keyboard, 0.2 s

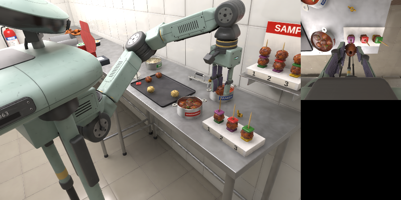R 217 358 631, -1 100 1, 52 1 -86, 31. Base. Camera 536, -5 52 85, 100 10 0

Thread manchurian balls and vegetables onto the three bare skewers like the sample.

> f2 x2
